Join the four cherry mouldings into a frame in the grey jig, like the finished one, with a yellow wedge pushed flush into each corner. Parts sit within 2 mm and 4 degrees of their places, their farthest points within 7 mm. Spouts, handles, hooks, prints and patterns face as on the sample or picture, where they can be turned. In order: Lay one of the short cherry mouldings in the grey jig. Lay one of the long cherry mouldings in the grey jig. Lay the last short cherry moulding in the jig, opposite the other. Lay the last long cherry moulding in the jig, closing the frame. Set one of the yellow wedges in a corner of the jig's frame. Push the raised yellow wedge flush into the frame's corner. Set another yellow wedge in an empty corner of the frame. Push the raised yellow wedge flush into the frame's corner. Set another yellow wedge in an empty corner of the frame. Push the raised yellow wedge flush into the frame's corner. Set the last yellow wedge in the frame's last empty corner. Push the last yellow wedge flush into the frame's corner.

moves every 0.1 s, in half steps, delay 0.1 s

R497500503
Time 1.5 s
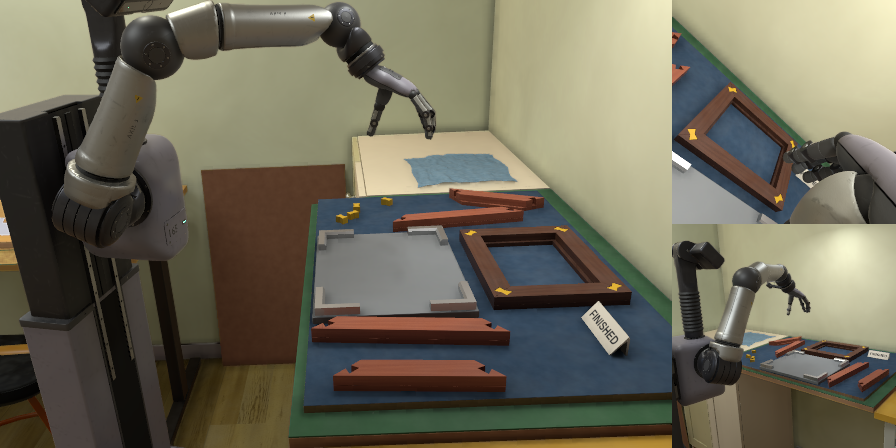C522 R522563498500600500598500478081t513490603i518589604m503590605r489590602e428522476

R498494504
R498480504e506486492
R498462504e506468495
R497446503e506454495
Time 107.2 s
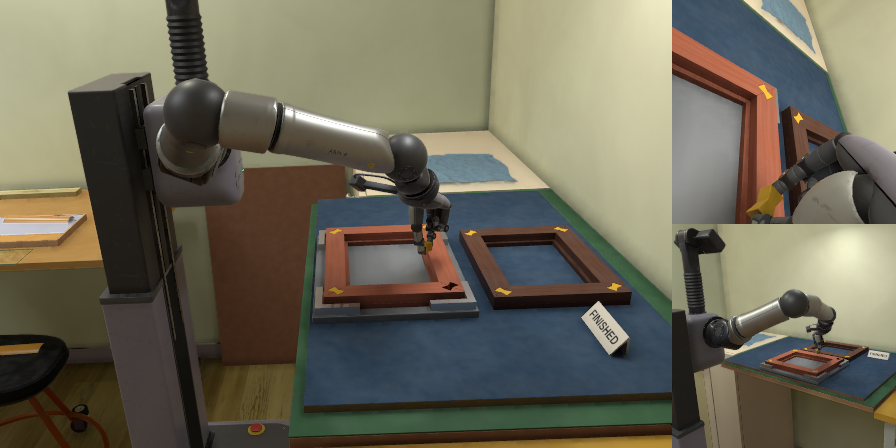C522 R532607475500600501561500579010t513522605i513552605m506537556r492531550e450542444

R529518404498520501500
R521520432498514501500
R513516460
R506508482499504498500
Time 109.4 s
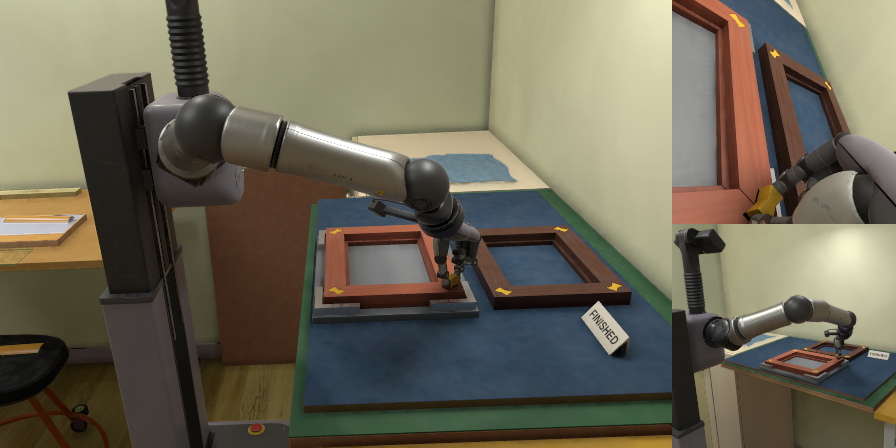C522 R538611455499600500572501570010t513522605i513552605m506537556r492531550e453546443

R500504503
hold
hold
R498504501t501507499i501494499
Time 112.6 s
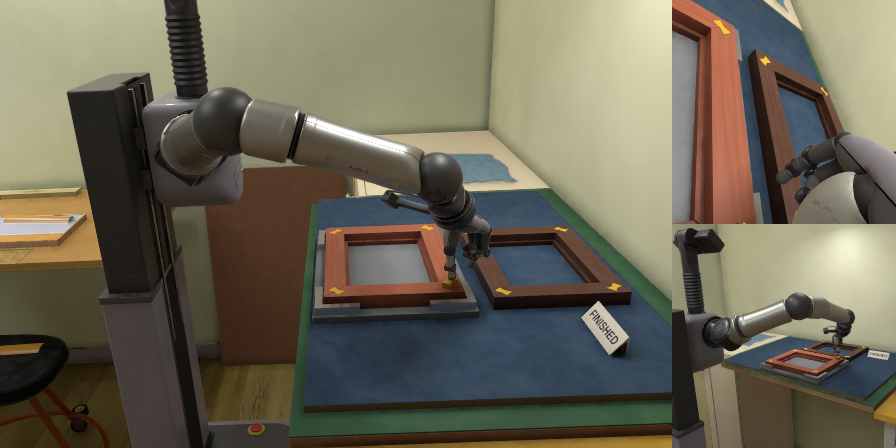C522 R543610461497600502572501570027t512512604i513567605m506537562r492534555e459545446

R500536500
R502536499t502500501
R499536498
R499538498
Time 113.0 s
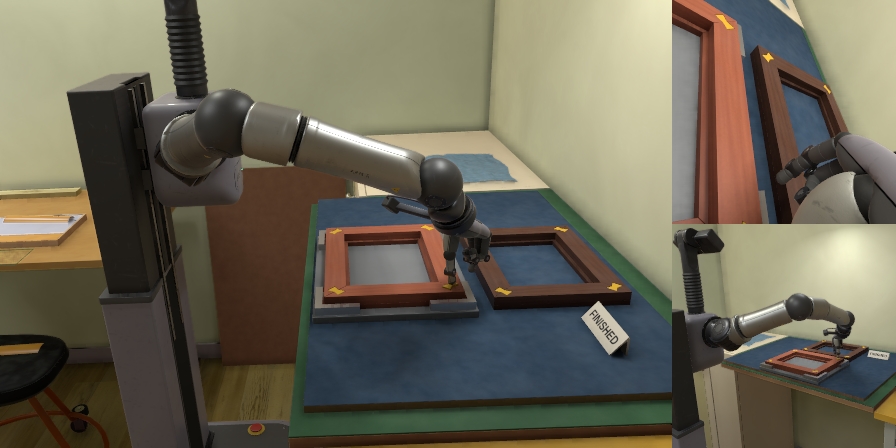C522 R543612461497600501572501570027t512512604i513567605m506537562r492534555e460546446

R499540498
R499546498
R499548496t503501501
R499544496
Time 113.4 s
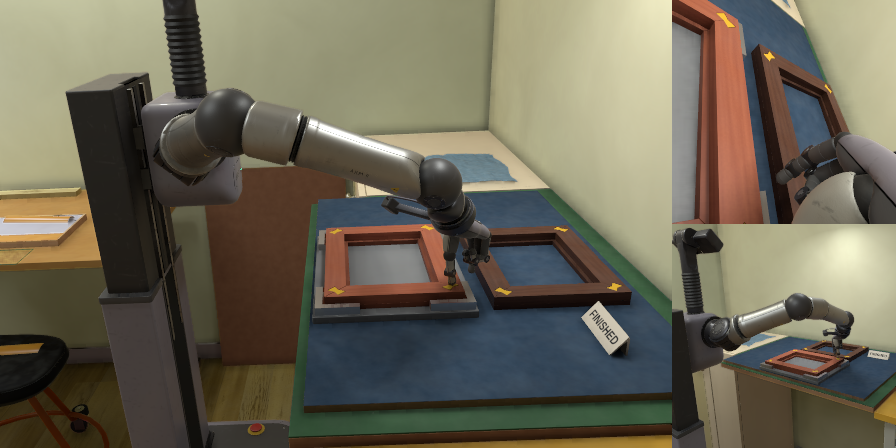C522 R543613461498600501572501570028t512511604i513567605m506537562r492534555e461546447

R499540496
R507506496501500502500
hold
Rt503503502
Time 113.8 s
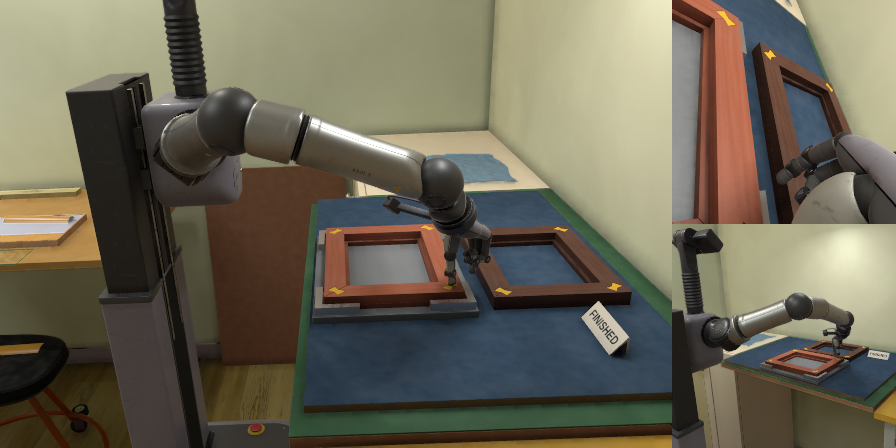C522 R543613461496600500572503570028t512511604i513567605m506537562r492534555e461545447

hold
Rt499504501
hold
R500502503t498503499
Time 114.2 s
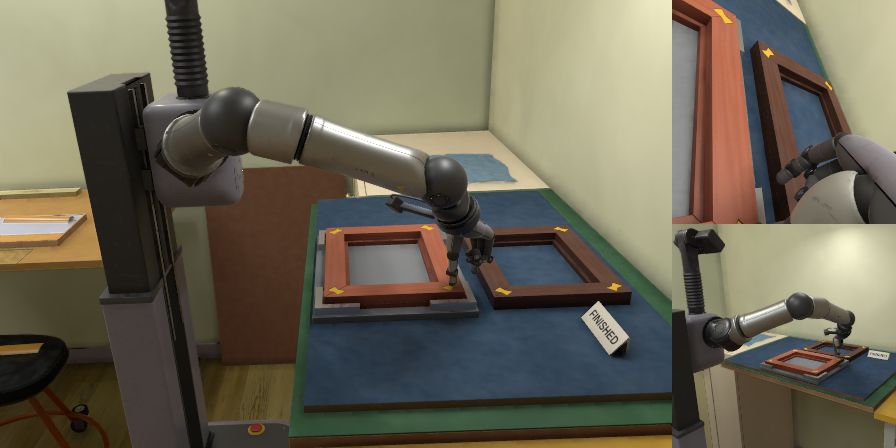C522 R544612460496600500572503570028t515511606i513567605m506537562r492534555e461545447

R500488503
R501478502t498503499
R500476503t498501499
Rt499498499
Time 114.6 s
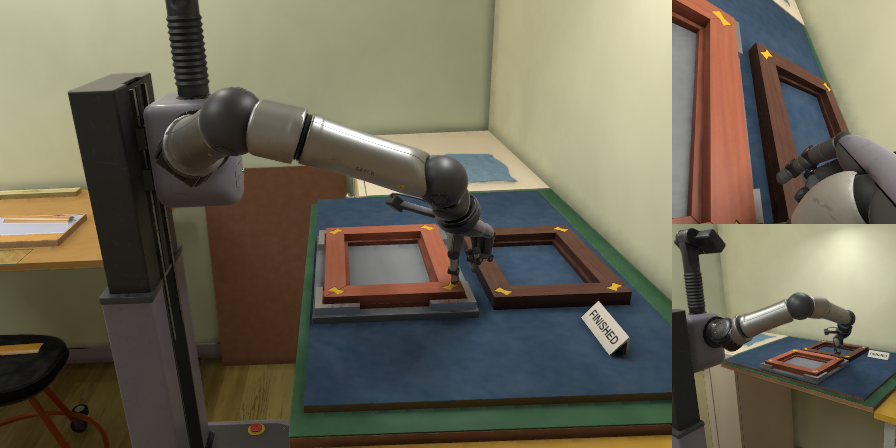C522 R544611460496600501572502570025t514514605i513567605m506537562r492534555e461545447

hold
Rt500498500
hold
R500500503499500498500
R498496501499500496500
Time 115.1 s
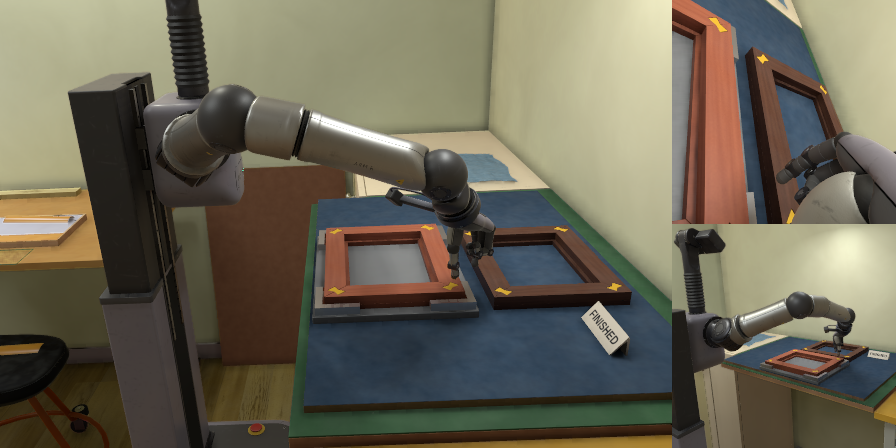C522 R544609460497600501572502570027t513512604i513567605m506537562r492534555e460544447

R498490501499500493500
R498472501499500493500
R497456503
R498440504
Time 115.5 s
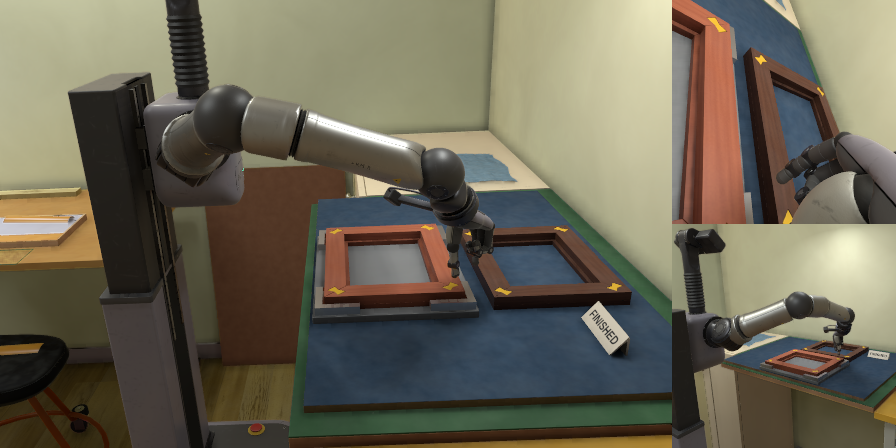C522 R544608460500600500572500570027t513512605i513567605m506537562r492534555e459544446

R498430504
R498426501
R498426501
R498430501
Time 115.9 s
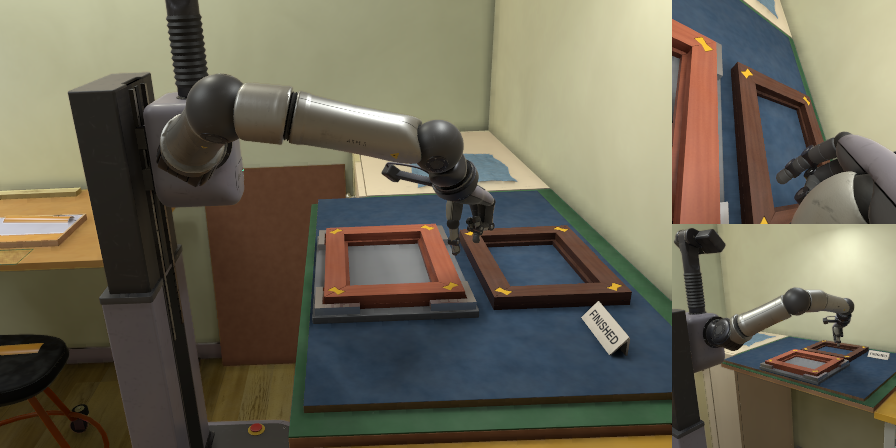C522 R544597460501600500572499570027t513512605i513567605m506537562r492534555e457540447

R498434504
R498452504
R500472503
R498490501
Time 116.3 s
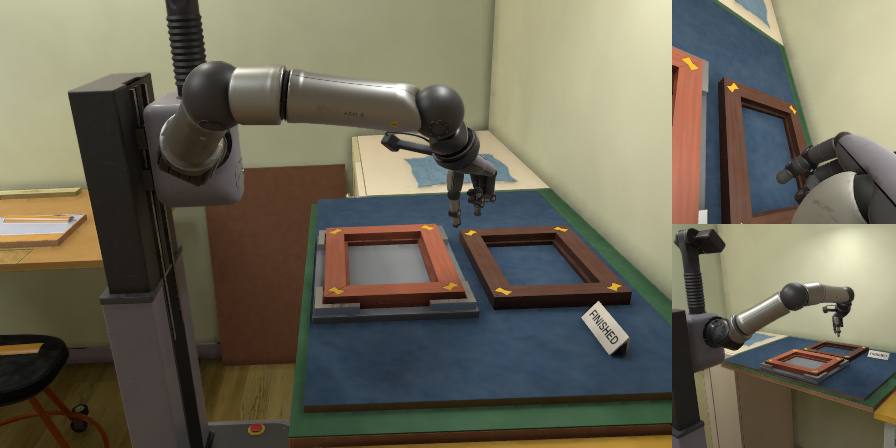C522 R544587460501600500572499570027t513512605i513567605m506537562r492534555e456536449

hold
hold
hold
hold
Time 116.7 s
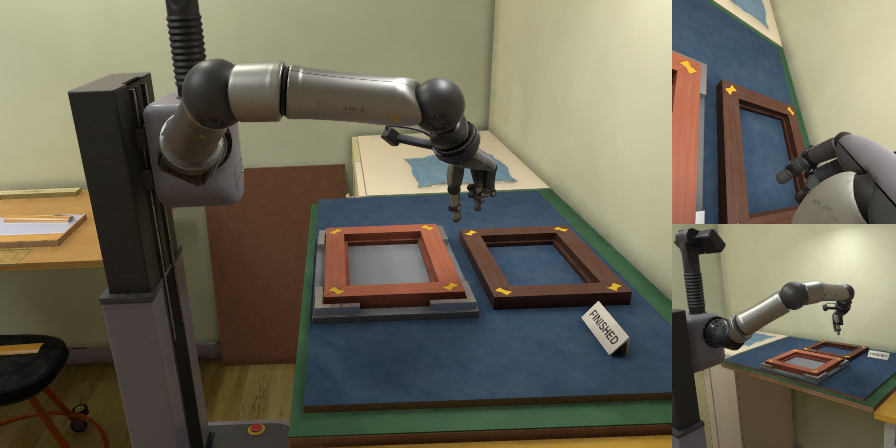C522 R544585460500600500572500570027t513512605i513567605m506537562r492534555e456536449

hold
hold
hold
hold
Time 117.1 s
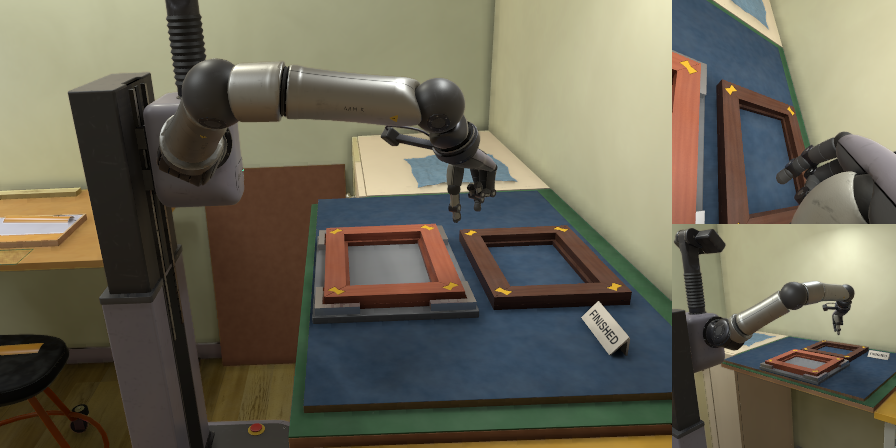C522 R544585460500600500572500570027t513512605i513567605m506537562r492534555e456536449

hold
hold
hold
hold
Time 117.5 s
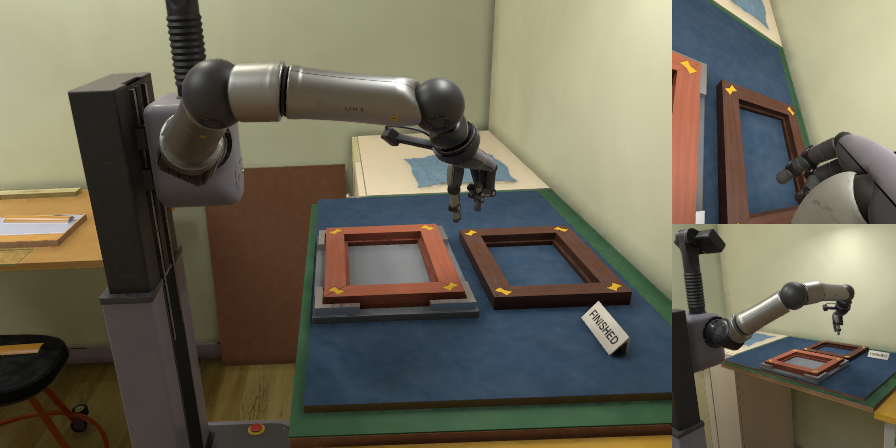C522 R544585460500600500572500570027t513512605i513567605m506537562r492534555e456536449

done
